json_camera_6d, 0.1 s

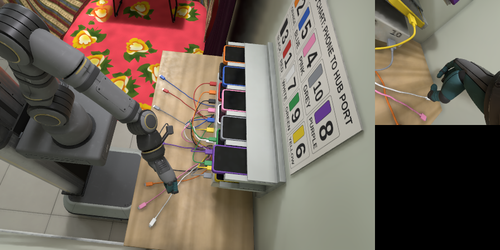R -58 182 701, -3 67 74, 53 64 -56, 11, tips 14 22 91, 14 56 91, 5 37 62. Base. Camera 832, 4 -46 -89
{"arm": {"position": [-0.058, 0.182, 0.701], "rotation": [0.846, -0.379, 0.376, 0.533, 0.636, -0.558], "gripper": 0.011, "thumb": [0.014, 0.022, 0.091], "index": [0.014, 0.056, 0.091], "middle": [0.005, 0.037, 0.062]}, "base": [0.000, 0.000, 0.000]}

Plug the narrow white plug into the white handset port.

{"arm": {"position": [-0.092, 0.240, 0.700], "rotation": [0.656, -0.368, 0.659, 0.727, 0.542, -0.421], "gripper": 0.011, "thumb": [0.014, 0.022, 0.091], "index": [0.014, 0.056, 0.091], "middle": [0.005, 0.037, 0.062]}, "base": [0.000, 0.000, 0.000]}
